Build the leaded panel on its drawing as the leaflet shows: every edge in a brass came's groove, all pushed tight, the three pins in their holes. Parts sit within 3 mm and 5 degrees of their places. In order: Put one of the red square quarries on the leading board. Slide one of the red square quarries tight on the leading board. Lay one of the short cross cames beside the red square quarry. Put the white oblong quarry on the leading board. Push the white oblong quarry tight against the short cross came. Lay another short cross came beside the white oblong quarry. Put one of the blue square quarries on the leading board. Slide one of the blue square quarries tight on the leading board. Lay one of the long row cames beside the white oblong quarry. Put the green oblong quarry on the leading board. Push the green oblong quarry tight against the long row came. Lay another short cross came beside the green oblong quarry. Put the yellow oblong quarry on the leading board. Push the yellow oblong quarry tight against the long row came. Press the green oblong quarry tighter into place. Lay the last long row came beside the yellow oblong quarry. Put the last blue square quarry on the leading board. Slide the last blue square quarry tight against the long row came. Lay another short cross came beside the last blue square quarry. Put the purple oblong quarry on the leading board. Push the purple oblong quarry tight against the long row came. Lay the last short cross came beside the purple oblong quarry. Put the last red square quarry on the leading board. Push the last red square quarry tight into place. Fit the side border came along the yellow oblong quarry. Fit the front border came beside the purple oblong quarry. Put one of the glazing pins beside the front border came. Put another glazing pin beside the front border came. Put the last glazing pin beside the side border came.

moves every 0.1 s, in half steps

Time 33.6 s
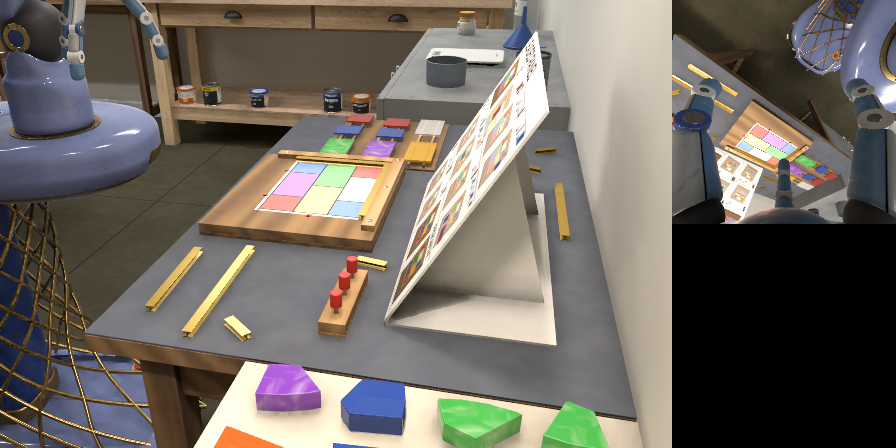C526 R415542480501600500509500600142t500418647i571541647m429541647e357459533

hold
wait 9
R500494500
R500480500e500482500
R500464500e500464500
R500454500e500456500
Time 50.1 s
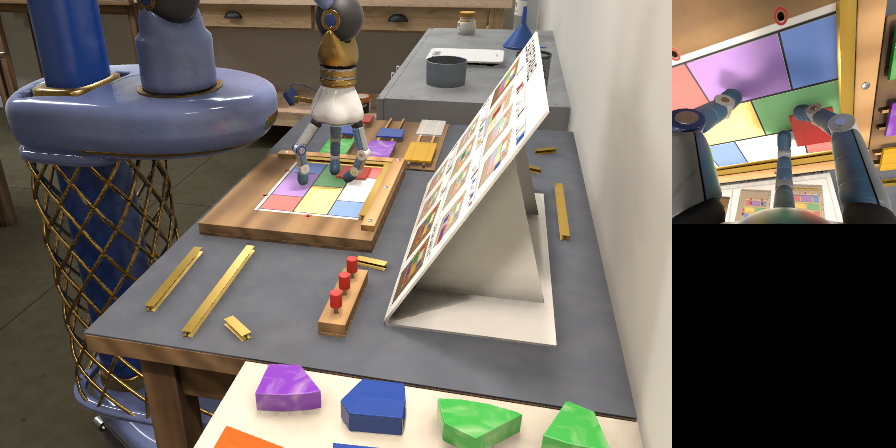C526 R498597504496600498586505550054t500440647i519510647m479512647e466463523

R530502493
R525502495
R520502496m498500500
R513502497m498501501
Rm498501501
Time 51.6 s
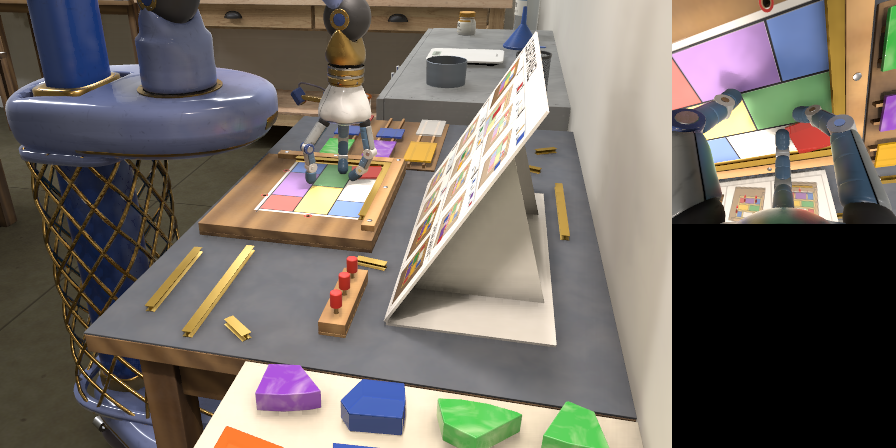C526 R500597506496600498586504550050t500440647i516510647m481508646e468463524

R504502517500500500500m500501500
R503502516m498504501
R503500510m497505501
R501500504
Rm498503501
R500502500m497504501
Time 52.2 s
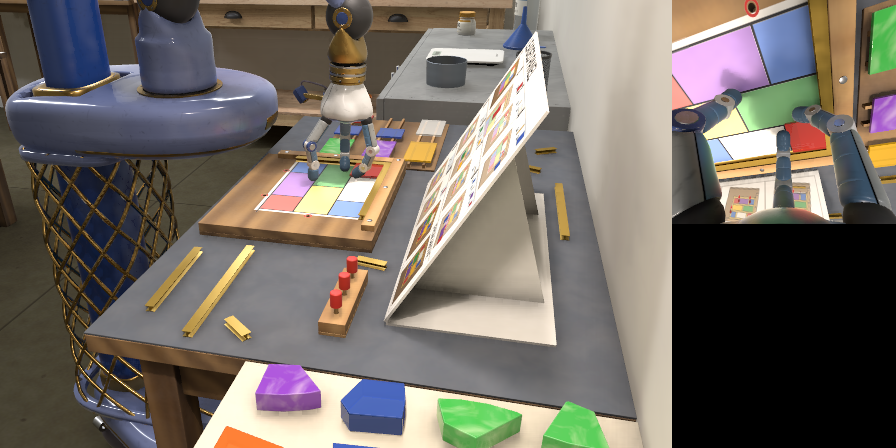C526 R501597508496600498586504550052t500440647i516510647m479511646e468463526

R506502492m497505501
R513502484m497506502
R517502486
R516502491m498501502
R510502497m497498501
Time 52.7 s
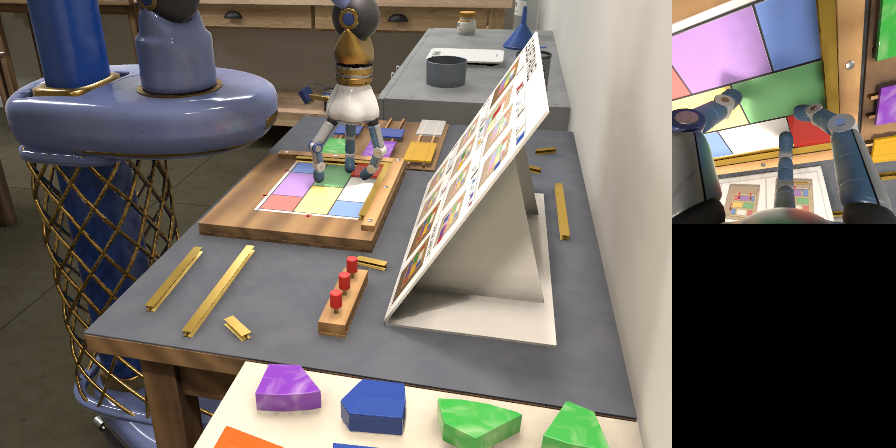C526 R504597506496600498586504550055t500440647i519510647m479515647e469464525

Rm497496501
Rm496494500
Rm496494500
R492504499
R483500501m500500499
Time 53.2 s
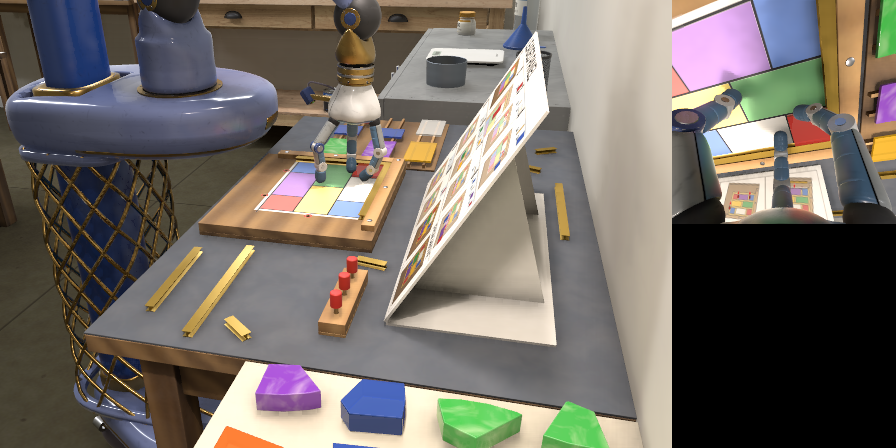C526 R504597506497600498586504550055t500440647i518511647m476508647e469464525

R483480499m502504499
R492460494m504506500
R510464487m502504500
R523480481m501501500
R518492487m500499500
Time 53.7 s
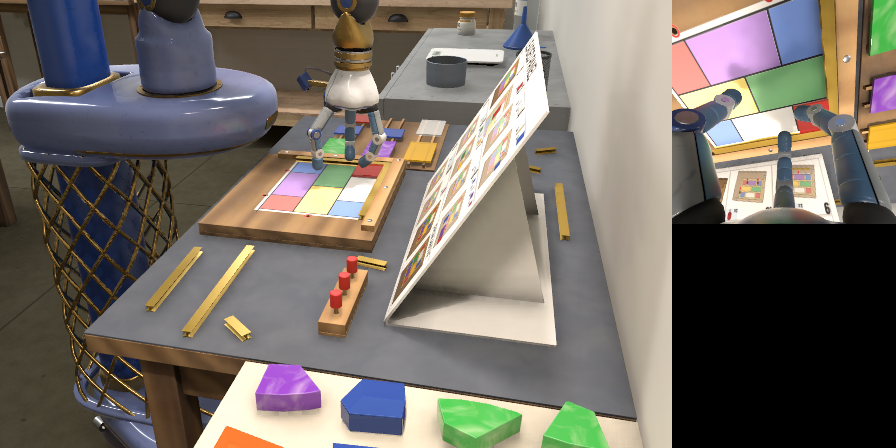C526 R504590503496600498586504550055t500440647i518512648m479513646e465461525

hold
R500498500
hold
hold
hold
Rt500504500i526514500m478513501
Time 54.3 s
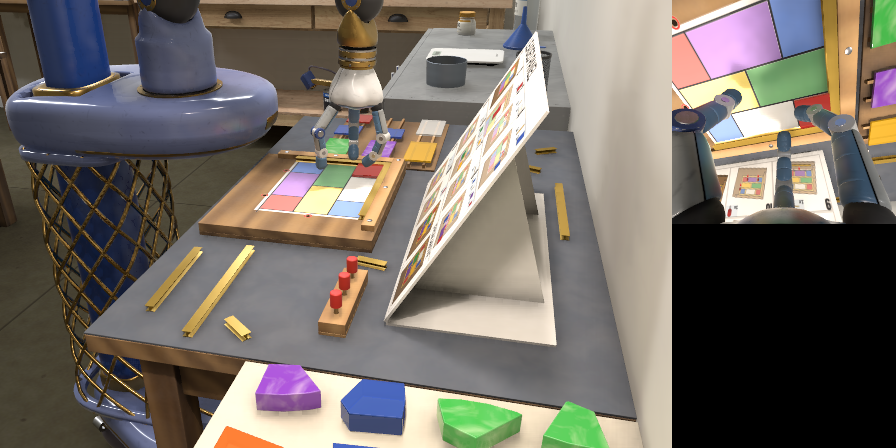C526 R505590503496600498586504550056t500440647i519512648m478513646e465461525

Rt500499500i535519499m469518501
Rt500492500i534518499m471517501
Rt500488500i526515498m475514498
Rt500483500i517509499m480511498
Rt500486500i512507500m485508499
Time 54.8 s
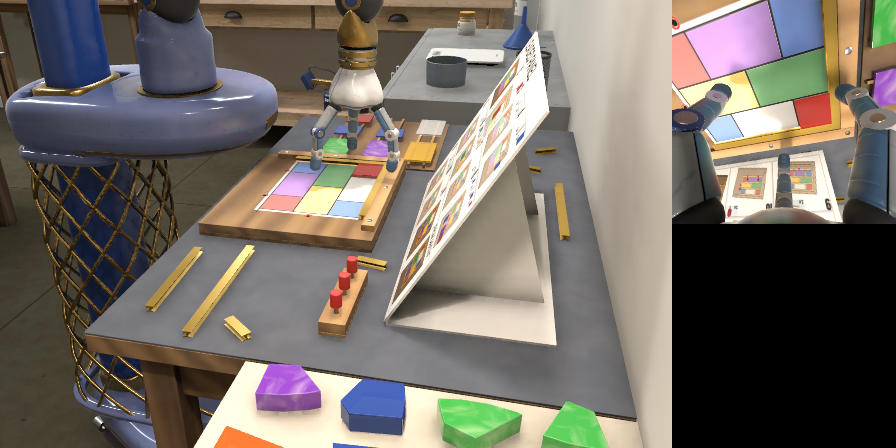C526 R505590503496600498586504550130t500425647i563536647m437536647e465461525

Rt500491500i509505500
Rt500496500i507504499m494503500
Rt500499500m497502500
Rt500498500
R509500508t500510500i495498500m506497500
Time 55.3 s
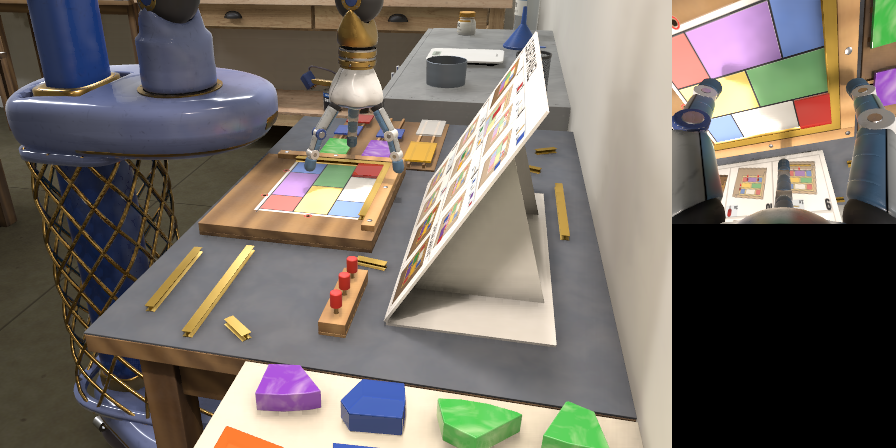C526 R505590503496600498586504550142t500418647i571541647m429541647e465461525

R527500522t500513500i490495500m510494500
R551500541i490494500m510495500
R575500560502500499500t500507499i491494499m509495499
R588500572t500505500i491494500m509495500
R592500577500502497500t500505500i490494500m509495500
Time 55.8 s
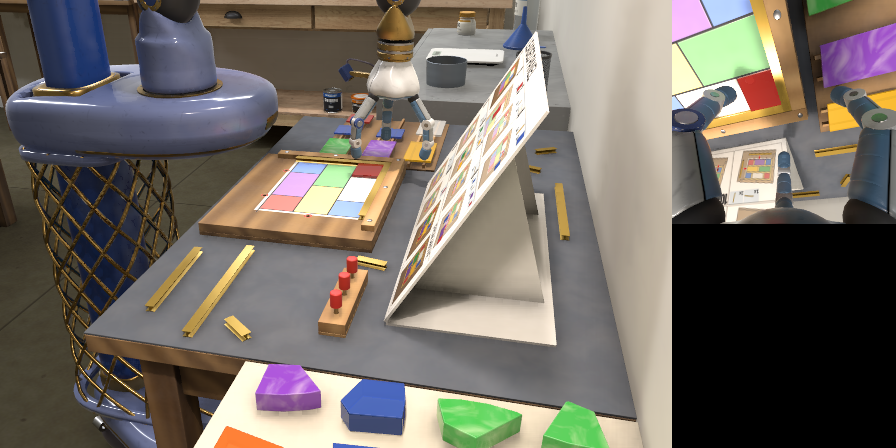C526 R523590518497600498587504550112t500435647i555531647m445532647e473465531

R594500577t500506500i489494500m510494500
R594500577t500507500i490495500m510494500
R594500577t500507500i490494500m510494500
R594500577502500496500t500508500i490494498m510494499
R596500579t500508500i490494495m510494495
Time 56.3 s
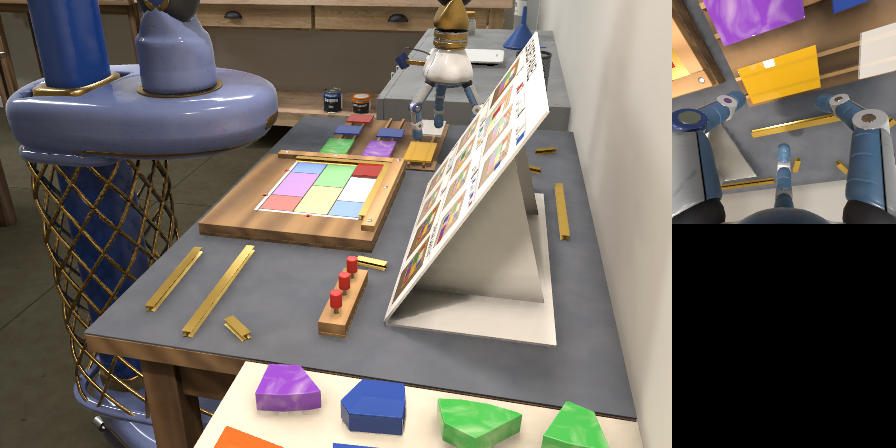C526 R550590539498600499587503549081t500446647i539522646m460523646e486475541

R596500579t500508499i490494490m510494490
R594500577t500508500i489494488m511494487
R594500577502502496500t500511495i490494491m510494491
R593504576t500512491i490495495m510494495
R589510571t500511489i496498499m505497499
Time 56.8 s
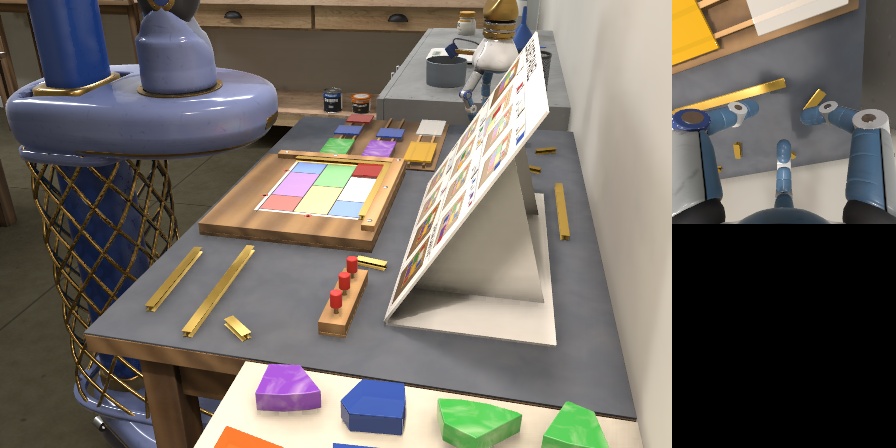C526 R574590559498600500588502548048t500460642i525514633m475514633e500495552

R567524554t500512491i496498500m504498500
R532538525t500510495m502499500
R508534504t500508498
R503516497t500505499
R500504497500500497500t500494502i497498498m503498498
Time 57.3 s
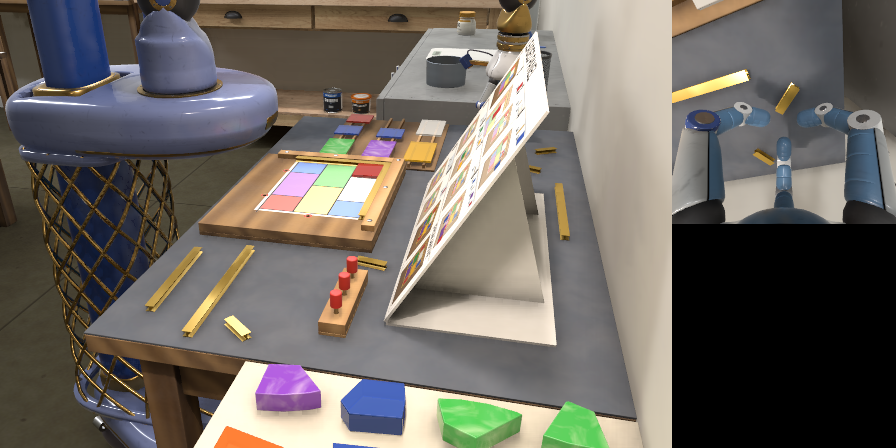C526 R583597566499600500587501548032t500475633i521512633m479512633e506512557

Rt500502500i499500500m501500500
hold
hold
Ri501500500
R498502501
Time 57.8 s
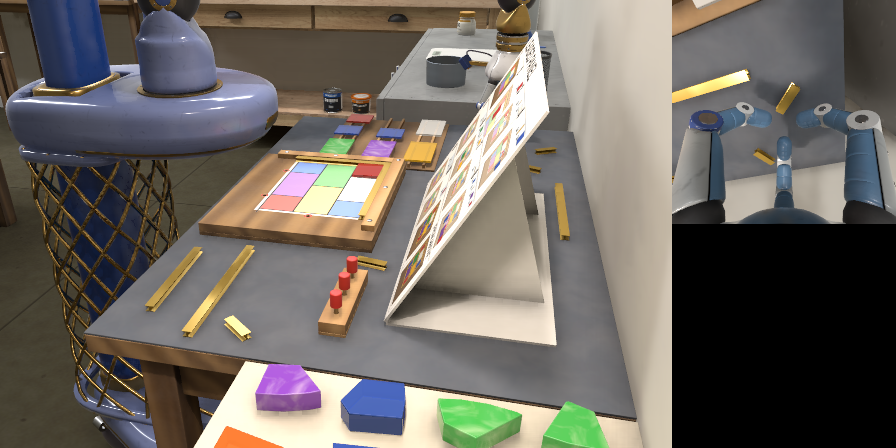C526 R582597566500600500587500548030t500477633i520512633m480512633e505511557

R496510508
R493520514
R492528515
R493530514500502500500
R495524510
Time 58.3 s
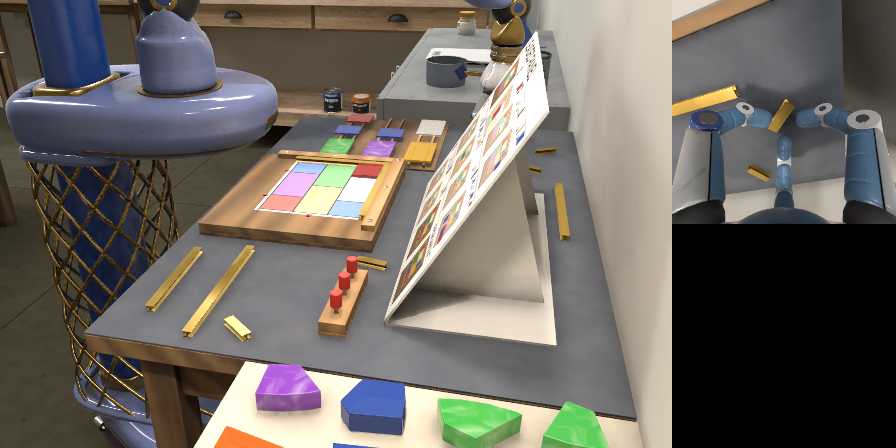C526 R581604569500600500588500548030t500477633i520512633m480512633e506512558

R497516503
R500508500
hold
R500500500
hold
Rt500503500i498499500m502498500
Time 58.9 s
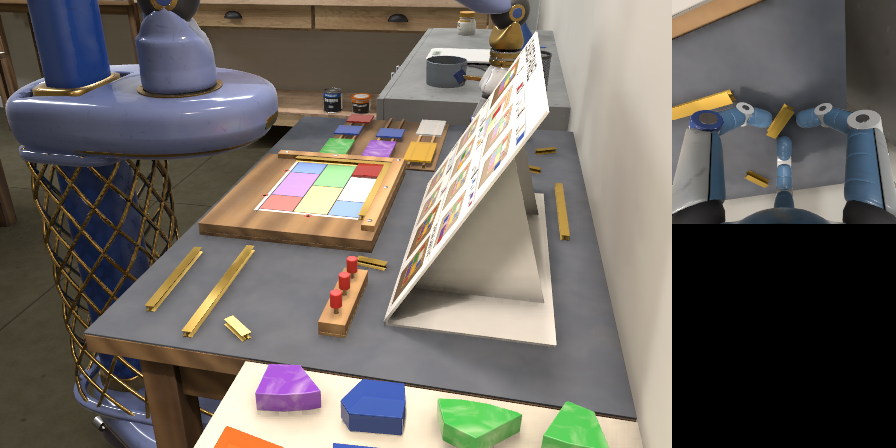C526 R581605570500600500588500548030t500477633i520512633m480512633e506513559

Rt500505500i496498500m504497500
Rm504497500
Rt500504500i496497500m505497500
Rt500504500i496497500m505497500
Rt500504500i496497500m505497500
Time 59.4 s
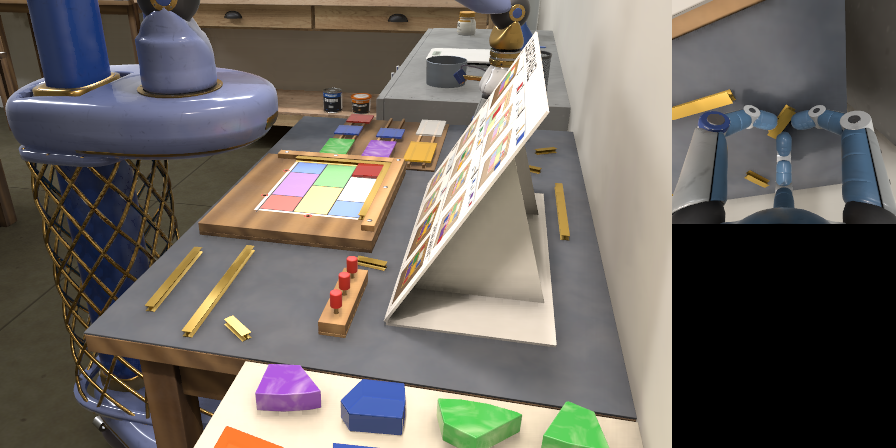C526 R581605570500600500588500548017t500483633i515508633m486508633e506513559

Rt500500499i495498500m505497500
Rt500499499i495497499m505497499
Ri495497499m505497499
Ri496497500m505497500
Ri496497500m504497500
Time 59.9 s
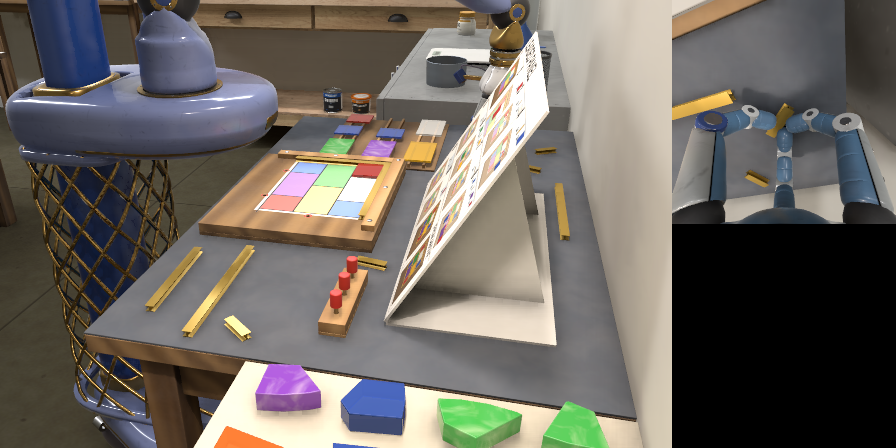C526 R581605570500600500588500548009t500482633i509506633m493505633e506513559

Ri496497500m504496500
Ri496497500
Rt500502499i499499499m502498498
Rt500503499i498499498m503498497
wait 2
R500494500
R500482500
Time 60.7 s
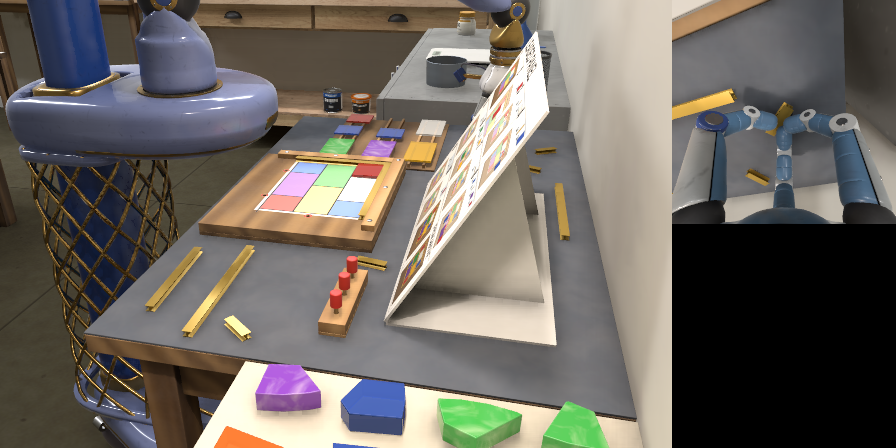C526 R581604570500600500588500548005t500483632i507504633m494504633e506513559

R500462500t500502499i497499498m503498498
R497444497500498500500
R478440480500492500500
R457446458500486500500t500502499
R435466439500480500500
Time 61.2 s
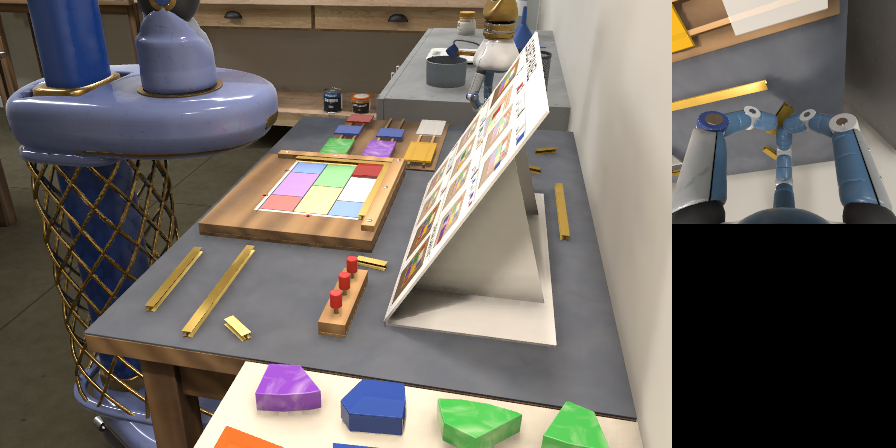C526 R574590563501600500584499554005t500483632i507504633m494504633e501498555

R422488427501474502500
R417498421501472502500
R414498421500472503500
R414498421500474503500
R416500422500474503500
